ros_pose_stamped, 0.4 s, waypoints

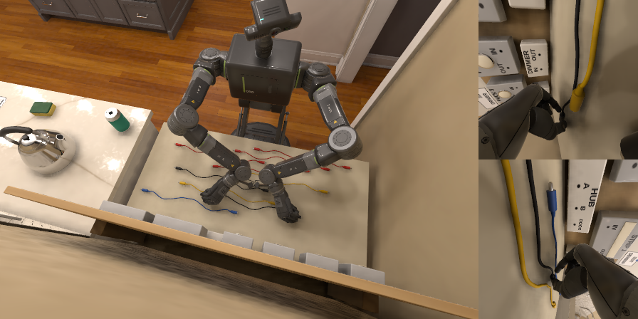R 564 -141 15, 2 -79 -61, 100 -4 8, 3, tips 10 34 123, 16 60 124, 6 44 72, -10 41 64, -21 39 57. L 563 260 13, 5 79 -61, -100 0 -7, 9, tips 15 -30 124, 15 -63 125, 6 -44 75, -10 -40 66, -21 -39 60. Base. Camera 786 109 1013, -39 -13 -91, -23 97 -4
right_pose: {position: {x: 0.5644, y: -0.1410, z: 0.0149}, orientation: {x: 0.659, y: 0.610, z: -0.289, w: 0.332}}
right_gripper: {position: 0.0030}
right_thumb: {thumb_x: 0.0105, thumb_y: 0.0339, thumb_z: 0.1232}
right_index: {index_x: 0.0157, index_y: 0.0599, index_z: 0.1244}
right_middle: {middle_x: 0.0065, middle_y: 0.0438, middle_z: 0.0715}
right_ring: {ring_x: -0.0099, ring_y: 0.0406, ring_z: 0.0639}
right_little: {little_x: -0.0211, little_y: 0.0393, little_z: 0.0575}
left_pose: {position: {x: 0.5633, y: 0.2596, z: 0.0129}, orientation: {x: -0.646, y: 0.624, z: 0.286, w: 0.335}}
left_gripper: {position: 0.0089}
left_thumb: {thumb_x: 0.0145, thumb_y: -0.0296, thumb_z: 0.1242}
left_index: {index_x: 0.0154, index_y: -0.0634, index_z: 0.1253}
left_middle: {middle_x: 0.0063, middle_y: -0.0436, middle_z: 0.0747}
left_ring: {ring_x: -0.0099, ring_y: -0.0402, ring_z: 0.0664}
left_little: {little_x: -0.0210, little_y: -0.0393, little_z: 0.0600}
base: {forward: 0.0000, left: 0.0000, turn_left: 0.000}

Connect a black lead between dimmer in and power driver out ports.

right_pose: {position: {x: 0.5657, y: -0.1428, z: 0.0100}, orientation: {x: 0.659, y: 0.610, z: -0.290, w: 0.331}}
right_gripper: {position: 0.0055}
right_thumb: {thumb_x: 0.0158, thumb_y: 0.0317, thumb_z: 0.1243}
right_index: {index_x: 0.0157, index_y: 0.0617, index_z: 0.1255}
right_middle: {middle_x: 0.0065, middle_y: 0.0433, middle_z: 0.0733}
right_ring: {ring_x: -0.0098, ring_y: 0.0404, ring_z: 0.0651}
right_little: {little_x: -0.0211, little_y: 0.0393, little_z: 0.0588}
left_pose: {position: {x: 0.5643, y: 0.2592, z: 0.0098}, orientation: {x: -0.645, y: 0.624, z: 0.286, w: 0.334}}
left_gripper: {position: 0.0084}
left_thumb: {thumb_x: 0.0152, thumb_y: -0.0309, thumb_z: 0.1242}
left_index: {index_x: 0.0153, index_y: -0.0626, index_z: 0.1253}
left_middle: {middle_x: 0.0062, middle_y: -0.0435, middle_z: 0.0748}
left_ring: {ring_x: -0.0094, ring_y: -0.0403, ring_z: 0.0660}
left_little: {little_x: -0.0207, little_y: -0.0393, little_z: 0.0600}
base: {forward: -0.0001, left: -0.0001, turn_left: 0.000}
